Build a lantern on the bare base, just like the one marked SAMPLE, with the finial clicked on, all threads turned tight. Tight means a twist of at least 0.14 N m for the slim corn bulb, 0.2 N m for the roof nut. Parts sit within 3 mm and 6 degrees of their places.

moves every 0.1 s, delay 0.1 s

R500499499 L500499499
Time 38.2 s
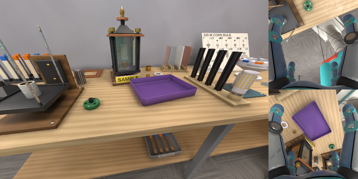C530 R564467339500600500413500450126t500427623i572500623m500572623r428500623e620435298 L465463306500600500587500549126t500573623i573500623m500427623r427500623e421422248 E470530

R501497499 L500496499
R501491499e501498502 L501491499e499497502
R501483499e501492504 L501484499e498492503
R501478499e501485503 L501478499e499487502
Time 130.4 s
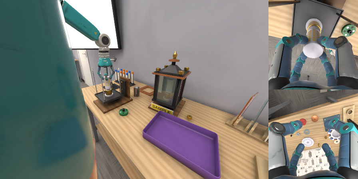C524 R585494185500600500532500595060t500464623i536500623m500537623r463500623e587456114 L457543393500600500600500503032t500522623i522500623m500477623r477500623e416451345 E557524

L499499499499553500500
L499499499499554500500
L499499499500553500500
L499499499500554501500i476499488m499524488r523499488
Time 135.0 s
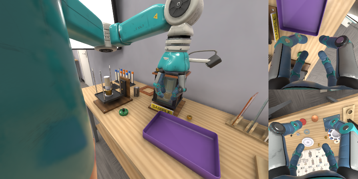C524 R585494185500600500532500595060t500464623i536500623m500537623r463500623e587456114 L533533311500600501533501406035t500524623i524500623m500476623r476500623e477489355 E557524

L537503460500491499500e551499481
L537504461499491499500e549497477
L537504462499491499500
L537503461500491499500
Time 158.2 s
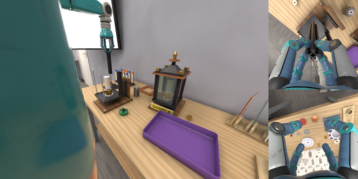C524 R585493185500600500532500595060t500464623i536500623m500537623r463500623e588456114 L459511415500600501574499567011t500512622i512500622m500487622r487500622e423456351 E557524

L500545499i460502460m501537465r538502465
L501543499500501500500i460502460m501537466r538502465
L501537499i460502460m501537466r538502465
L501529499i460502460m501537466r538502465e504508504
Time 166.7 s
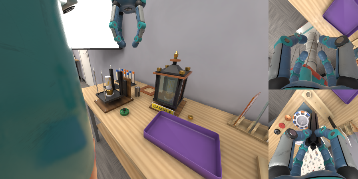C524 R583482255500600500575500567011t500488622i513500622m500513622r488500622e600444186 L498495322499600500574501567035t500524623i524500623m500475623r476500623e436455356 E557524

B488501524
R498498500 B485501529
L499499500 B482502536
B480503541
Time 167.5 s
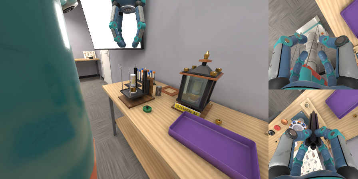C524 R583482256500600500575500567011t500488622i513500622m500513622r488500622e600444187 L498495322499600500574500567035t500524623i524500623m500475623r476500623e434455355 E557524

L499499500 B468505588
B466506592
Ri461499462m500461462r539499463 B465507595
B463508599
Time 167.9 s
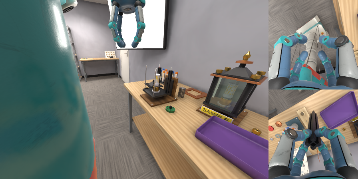C524 R583482256500600500575500567011t500488622i513500622m500513622r488500622e600444187 L497495322499600500574500567035t500524623i524500623m500475623r476500623e434455355 E557524

R499499500 L499499500500499500500 B461509603
B461511605
R499498500 B461512606
B460513609
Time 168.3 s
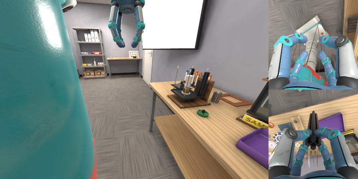C524 R583482256500600500575500567011t500488622i513500622m500513622r488500622e600444187 L497495323499600500574500567035t500524623i524500623m500475623r476500623e434455355 E557524

R500499500500499500500 B460514613
B461516611
B460517612
L501499501 B458517617
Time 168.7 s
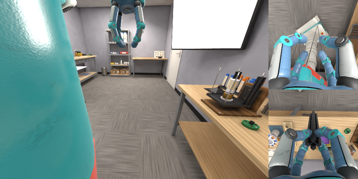C524 R583482256500600500574501567011t500488622i513500622m500513622r488500622e600444187 L497495323499600500574501567035t500524623i524500623m500475623r476500623e433455354 E557524

B458519614
B457521611
B459523610
Ri461499461r538499463 B458523614
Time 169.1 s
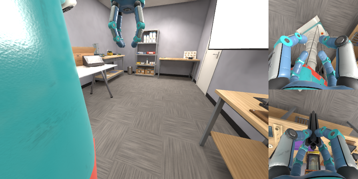C524 R583482256500600500574500567011t500488622i513500622m500513622r488500622e600444185 L497495323499600500574501567035t500524623i524500623m500475623r476500623e440455357 E557524

Ri461499461r538499463 B458524615
Ri461499462r539499463 B459527608
Ri461499462r539499463 B459528606
Ri461499462r538499463 B461529607
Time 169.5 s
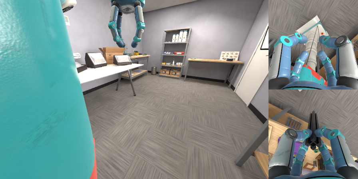C524 R583482256500600500574500567011t500488622i512500622m500513622r488500622e600444187 L497495323499600500574500567035t500524623i524500623m500475623r476500623e433455355 E557524

Ri461499462r538499463 B461530605
Ri461499462r538499463 B463533597
Ri461499462r538499463 B464534594
Ri461499461r538499463 B465535594
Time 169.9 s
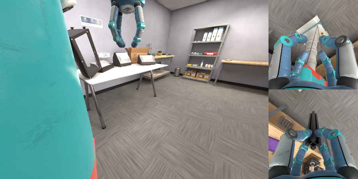C524 R583482256500600500574500567011t500488622i512500622m500513622r487500622e600444185 L497495323499600500574501567035t500524623i524500623m500475623r476500623e438455357 E557524

Ri461499462r538499463 B466536589
Ri461499462r538499463 B468538583
Ri461499462r538499463 B470540579
Ri461499462r538499463 B472541575
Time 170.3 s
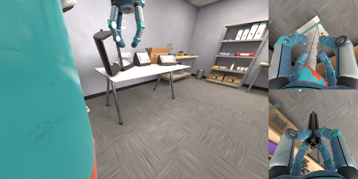C524 R583482256500600500574500567011t500488622i512500622m500513622r487500622e600444186 L497495323499600500574500567035t500524623i524500623m500475623r476500623e437455356 E557524

Ri461499462r538499463 B475542571
Ri461499462r538499463 B478543565
Ri461499462r538499463 L501499500 B482545560
Ri461499462r538498463 B485545555
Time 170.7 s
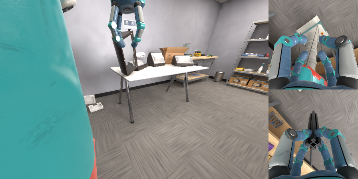C524 R583482256500600500574500567011t500488622i512500622m500513622r487500622e600444187 L497495323499600500574500567035t500524623i524500623m500475623r476500623e434455355 E557524

Ri461499462r538498463 B489546551
R499498499i461498462r538498463 B493547544
Ri461498462r538498463 L500498499500501500500 B497548539
Ri461498462r538498463
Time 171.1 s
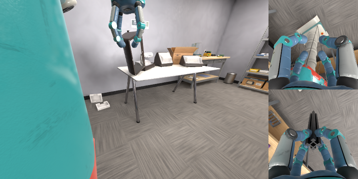C524 R583482256500600500574500567011t500488622i513500622m500513622r488500622e600444187 L497495323499600500574501567035t500524623i524500623m500475623r476500623e434455355 E557524

R499498500i461498462r538498463 L499499500
R500499501500501500500i461498462r538498463
Ri461498462r538498463
R501499496i461498462r538498463 L501498498
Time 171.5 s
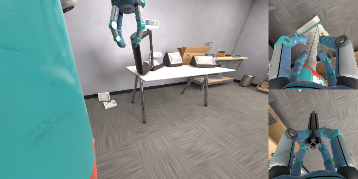C524 R583482256499600500575500567011t500488622i512500622m500513622r487500622e600444188 L497495323499600500574501567035t500524623i524500623m500475623r476500623e432455354 E557524

Ri461498462r538498463 L498498498
Ri461498462r538498464
Ri461498462r538498464
Ri461498462r538498463
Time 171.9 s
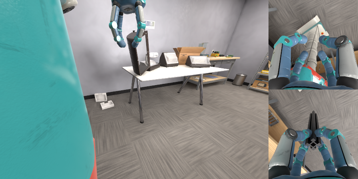C524 R583482256500600500575500567011t500488622i512500622m500513622r487500622e600444187 L498495323499600500574501567035t500524623i524500623m500475623r476500623e434455355 E557524

R499498499i461498462r538498463
Ri461498462r538498464 B500500499
Ri461498462r538498464 B502500496
Ri461498462r538498464 B510501486
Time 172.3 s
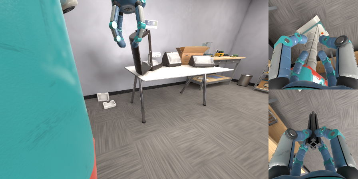C524 R582482256500600500574500567011t500488622i513500622m500513622r488500622e601445187 L498495323499600500574500567035t500524623i524500623m500475623r476500623e435455355 E557524

Ri461498462r538498464 B518501477
R507502502i461498462r538498464 B522501470
Ri461498462r538498464 L503500501 B526500465
Ri461498462m501461462r538498464 B531499461
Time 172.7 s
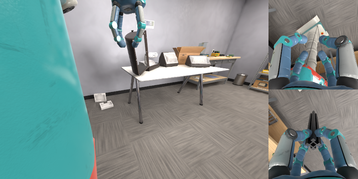C524 R583482255500600500575500567011t500488622i512500622m500513622r487500622e599445187 L498495323499600500574501567035t500524623i524500623m500475623r476500623e431455353 E557524

Ri461498462m501461462r538498464 B536497459
Ri461498462m501461462r538498464 B541496455
Ri461498462m501461462r538498464 B545496453
Ri461498462m501461462r538498464 L500499500 B550494452
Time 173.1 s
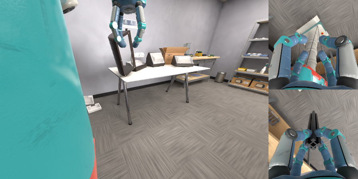C524 R583482255500600500575500567011t500488622i512500622m500513622r487500622e599445187 L498495323499600500574501567035t500524623i524500623m500475623r476500623e429455352 E557524

R499498499i461498462m501461462r538498464 B554492454
Ri461498462m501461462r538498464 B557492458
Ri461498462m501461462r538498464 B562491460
Ri461498462m501461462r538498464 B564490460
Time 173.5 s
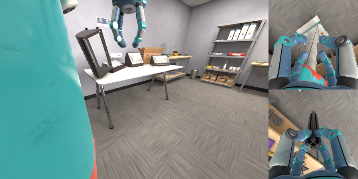C524 R583482255500600500575500567011t500488622i512500622m500513622r487500622e598445187 L498495323499600500574500567035t500524623i524500623m500475623r476500623e429456352 E557524

Ri461498462m501461462r538498464 B567489461
Ri461498462m501461462r538498464 B567488461
Ri461498462m501461462r538498464 B569488460
Ri461498462m501461462r538498464 B572486460
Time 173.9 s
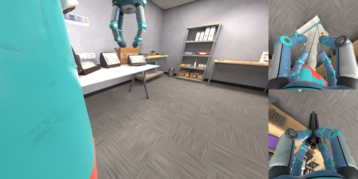C524 R583482255500600500575500567011t500488622i512500622m500513622r487500622e601445187 L498495323499600500574501567035t500524623i524500623m500475623r476500623e435456355 E557524

Ri461498462m501461462r538498464 B573485459
Ri461498462m501461462r538498464 B574485458
Ri461498462m501461462r538498464 B574484458
Ri461498462m501461462r538498464 B573483460
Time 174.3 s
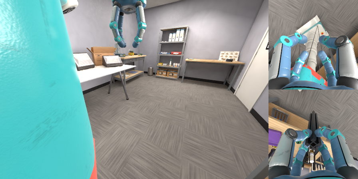C524 R583482255500600500575500567011t500488622i512500622m500513622r487500622e598445187 L498495323499600500574501567035t500524623i524500623m500475623r476500623e428456351 E557524

Ri461498462m501461462r538498464 B575482461
Ri461498462m501461462r538498464 B573481462
Ri461498462m501461462r538498464 B571481462
Ri461498462m501461462r538498464 B570480466
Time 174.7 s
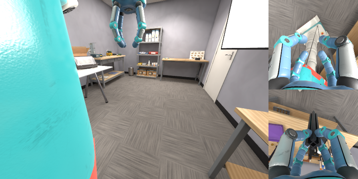C524 R583482255500600500575500567011t500488622i512500622m500513622r487500622e600445186 L498495323499600500574501567035t500524623i524500623m500475623r476500623e435456355 E557524

Ri461498462m501461462r538498464 B566479469
Rt500530475i461498462m501461462r538498464 B564479471
Ri461498462m501461462r538498464 B559478474
Ri461498462m501461462r538498464 B555477478
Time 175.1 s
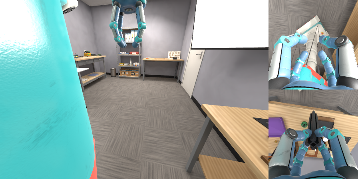C524 R583483255500600500575500567011t500488622i512500622m500513622r487500622e600445186 L498495323499600500574501567035t500524623i524500623m500475623r476500623e434456355 E557524

Ri461498462m501461462r538498464 B551476482
Ri461498462m501461462r538498464 B546476485
Ri461498462m501461462r538498464 B540475489
Ri461498462m501461462r538498464 B535475493
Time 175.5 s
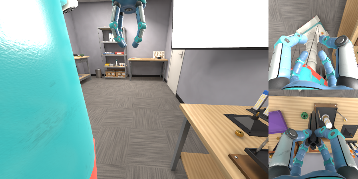C524 R583483255499600500575500567011t500488622i512500622m500513622r487500622e599444186 L498495323499600500574501567035t500524623i524500623m500475623r476500623e431455353 E557524

Ri461498462m501461462r538498464 L497498498 B529474498
Ri461498462m501461462r538498464 B523473503
Ri461498462m501461462r538498464 B517473508
Ri461498462m501461462r538498464 B511472513
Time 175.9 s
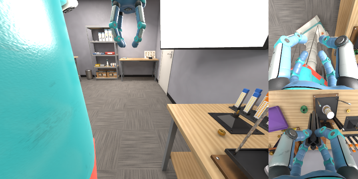C524 R583483255499600500575500567011t500488622i512500622m500513622r487500622e599444186 L498495322499600500574501567035t500524623i524500623m500475623r476500623e433455354 E557524

Ri461498462m501461462r538498464 B506472518
Ri461498462m501461462r538498464
R498498500i461498462m501461462r538498464
Ri461498462m501461462r538498464
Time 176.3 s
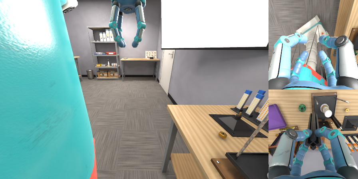C524 R583482256500600500575500567011t500488622i512500622m500513622r487500622e600444186 L498495322499600500574501567035t500524623i524500623m500475623r476500623e435455355 E557524

Ri461498462m501461462r538498464
Ri461498462m501461462r538498464
Ri461498462m501461462r538498464
Ri461498462m501461462r538498464
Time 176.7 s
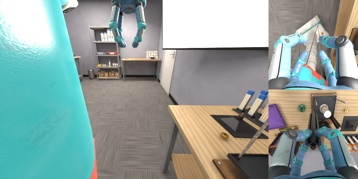C524 R583482256500600500575500567011t500488622i512500622m500513622r487500622e600444187 L498495323499600500574501567035t500524623i524500623m500475623r476500623e434455355 E557524

Ri461498462m501461462r538498464
Ri461498462m501461462r538498464
Ri461498462m501461462r538498464 B500500500
Ri461498462m501461462r538498464 E490500
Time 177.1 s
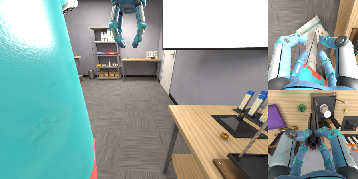C524 R583482256500600500575500567011t500488622i512500622m500513622r487500622e600445187 L498495323499600500574501567035t500524623i524500623m500475623r476500623e435455355 E557524

Ri461498462m501461462r538498464 E467500
R498498498i461498462m501461462r538498464 E435500
Ri461498462m501461462r538498464 L499498499 E403500
Ri461498462m501461462r538498464 L501499500 E377500
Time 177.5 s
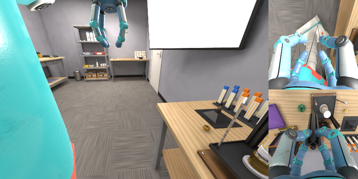C524 R571482279500600500551500586011t500488622i512500622m500513622r487500622e608444218 L470495318499600500551501586035t500524623i524500623m500475623r476500623e400455330 E540524

Ri461498462m501461462r538498464 E362500
R500498499i461498462m501461462r538498464 E358500
Ri461498462m501461462r538498464 E367500
Ri461498462m501461462r538498464 E389500
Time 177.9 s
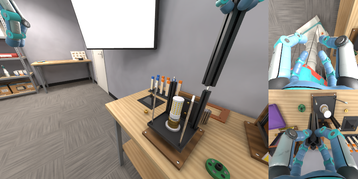C524 R529482310500600500493500600011t500488622i512500622m500513622r487500622e594444281 L424495285499600499493501600035t500524623i524500623m500475623r476500623e359456255 E505524

Ri461498462m501461462r538497464 L499499498 E421500
R499499500i461498462m501461462r538497464 E455500
Ri461498462m501461462r538497464
Ri461498462m501461462r538497464
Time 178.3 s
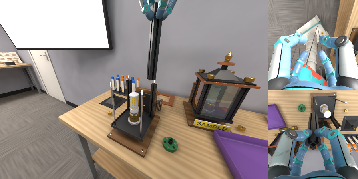C524 R511482314500600500473500596011t500488622i512500622m500513622r487500622e580445300 L414495267500600499473501596035t500524623i524500623m500475623r476500623e357455224 E493524

Rt500530474i461498462m501461462r538497464
Ri461498462m501461462r538497464
Ri461498462m501461462r538497464
Ri461498462m501461462r538497464
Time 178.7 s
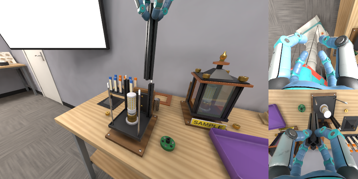C524 R511482314500600500472500596011t500488622i512500622m500513622r487500622e580445300 L413495267500600499472501596035t500524623i524500623m500475623r476500623e357455224 E493524

R499498498500497500500i461498462m501461462r538497464
R497499496500489500500i461498462m501461462r538497464
R495501494500481500500i461498462m501461462r538497464
R492501492500473499500i461498462m501461462r538497464
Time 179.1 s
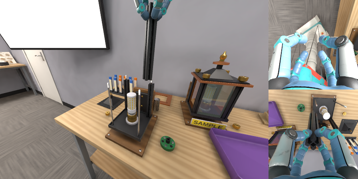C524 R509483313500600500457500590011t500488622i512500622m500513622r487500622e579445301 L413495267500600499472501596035t500524623i524500623m500475623r476500623e357455224 E493524

R491501491501468499500i461498462m501461462r538497464e493495499
R490502491501467500500i461498462m501461462r538497464e494493498
R491501491500469500500i461498462m501461462r538497464e493499500
R493501492500475500500i461497462m501461462r538497464
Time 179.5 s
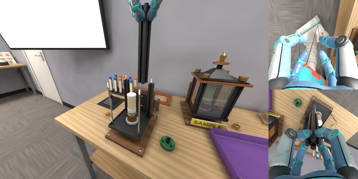C524 R505484309500600500417500556011t500488622i512500622m500513622r487500622e576444301 L413495267500600499472501596035t500524623i524500623m500475623r476500623e357455224 E493524

R495500495500483500500i461497462m501461462r538497464
R498499497500491500500t500530475i461497462m501461462r538497464
Ri461497462m501461462r538497464
Ri461497462m501461462r538497464
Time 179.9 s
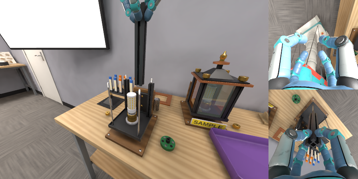C524 R504484308500600500411500546011t500488622i512500622m500513622r487500622e574445301 L413495267500600499472501596035t500524623i524500623m500475623r476500623e357455224 E493524

Ri461497462m501461463r538497464
R500500500i461497462m501461463r538497464
R501505501i461497462m501461462r538497464
R501509502i461497462m501461462r538497464
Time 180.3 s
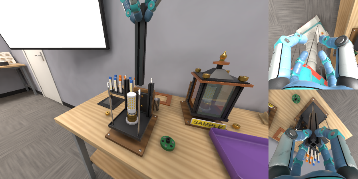C524 R504486309500600500411500546011t500488622i512500622m500513622r487500622e575446301 L413495267500600499472501596035t500524623i524500623m500475623r476500623e357455224 E493524

R501508502i461497462m501461462r538497464
R500506500i461497462m501461463r538497464
R500504499i461497462m501461463r538497464
R500503499i461497462m501461463r538497465
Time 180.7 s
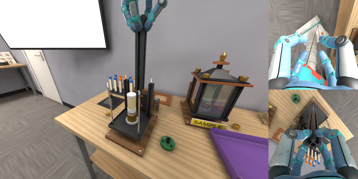C524 R504489309500600500411500546011t500488622i512500622m500513622r487500622e575448302 L413495267500600499472501596035t500524623i524500623m500475623r476500623e357455224 E493524

Ri461497462m501461463r538497465
Ri461497462m501461462r538497464
Ri461497462m501461462r538497464
Ri461497462m501461463r538497465
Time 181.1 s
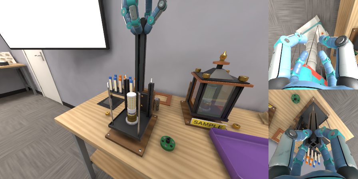C524 R504490309500600500411500546011t500488622i512500622m500513622r487500622e575448302 L413495267500600499472501596035t500524623i524500623m500475623r476500623e357455224 E493524

R500503499i461497462m501461463r538497465
R500516499i461497462m501461463r538497465
R500529499i461497462m501461463r538497464
R501538500i461497462m501461463r538497465
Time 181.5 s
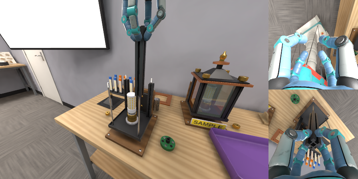C524 R504500309500600500411500546011t500488622i512500622m500513622r487500622e576452303 L413495267500600499472501596035t500524623i524500623m500475623r476500623e357455224 E493524

R501543500i461497462m501461463r538497465
R500545499i461497462m501461463r538497465
R500545499i461497462m501461463r538497465e501522503
R500545499i461497462m501461463r538497465
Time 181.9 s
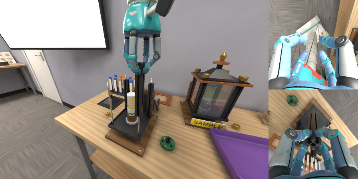C524 R504520309500600500411500546011t500488622i512500622m500513622r487500622e577463305 L413495267500600499472501596035t500524623i524500623m500475623r476500623e357455224 E493524

R500542499i461497462m501461463r538497465
R501535499i461497462m501461463r538497465
R501527499i461497462m501461463r538497465
R500518499i461497462m501461463r538497465
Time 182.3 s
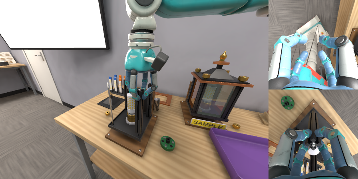C524 R504534309500600500411500546011t500488622i512500622m500513622r487500622e576472305 L413495267500600499472501596035t500524623i524500623m500475623r476500623e357455224 E493524

R500510499i461497462m501461463r538497465
R500503500i461497462m501461463r538497465
Ri461497462m501461463r538497465
Ri461497462m501461463r538497465
Ri461497462m501461463r538497465
